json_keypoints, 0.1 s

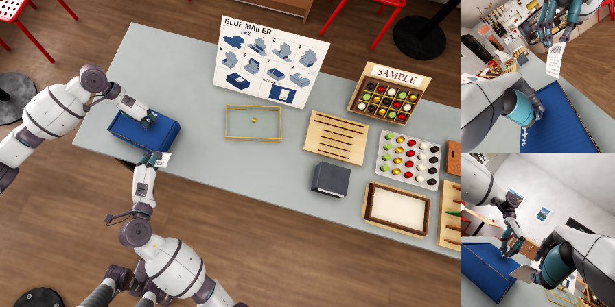R 547 -24 984, 68 8 -73, 72 8 68, 23, tips 21 35 153, 30 78 154, 6 78 154. L 704 94 902, -2 -12 -99, 8 99 -12, 0, tips 21 -55 151, 31 -65 155, 6 -60 152. Base. Camera 375 -328 1936, 29 6 -96, 29 -96 2
{"right": {"points": [465.4, -33.8, 1071.9, 531.5, -25.7, 969.7, 562.5, -22.1, 999.0], "thumb": [21.1, 34.9, 152.5], "index": [29.7, 78.1, 154.4], "middle": [6.1, 78.1, 154.5]}, "left": {"points": [706.6, 108.1, 1021.4, 704.7, 103.9, 901.1, 703.2, 84.1, 903.5], "thumb": [20.8, -55.2, 150.6], "index": [31.1, -64.7, 154.8], "middle": [5.6, -60.0, 152.5]}, "base": [0.0, 0.0, 0.000]}

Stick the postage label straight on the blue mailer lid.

{"right": {"points": [465.5, -61.8, 1085.7, 525.2, -51.7, 979.9, 557.0, -46.4, 1006.7], "thumb": [21.2, 35.8, 153.5], "index": [29.7, 78.7, 154.5], "middle": [6.1, 77.6, 154.5]}, "left": {"points": [707.0, 108.1, 1008.3, 704.4, 103.7, 887.9, 702.8, 83.9, 890.4], "thumb": [23.7, -70.3, 144.7], "index": [29.0, -49.5, 148.5], "middle": [5.9, -57.1, 151.0]}, "base": [0.1, 0.1, 0.000]}
